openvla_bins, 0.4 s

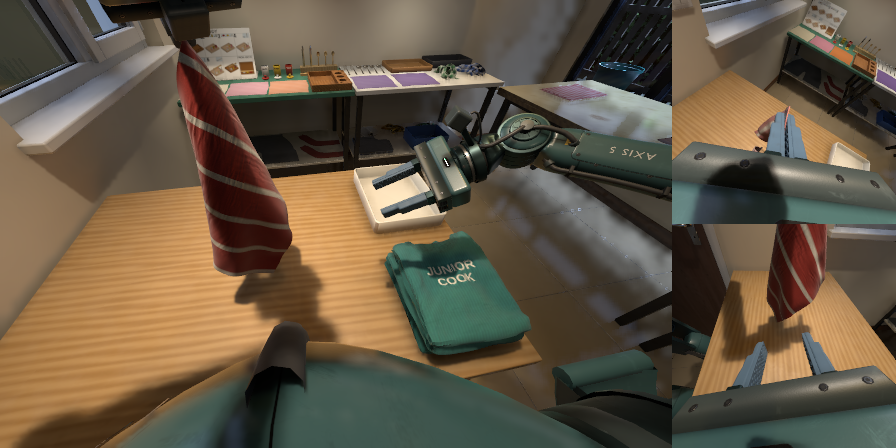R 84 -48 419, -88 35 32, -17 -87 47, 50. L -180 -222 280, -43 -14 89, 84 -42 34, 2. Base. Head -10 46. Camera 1316, 0 -69 -72

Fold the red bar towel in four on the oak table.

128 128 128 128 128 128 116 130 132 127 103 115 80 2 128 128 128 128 128
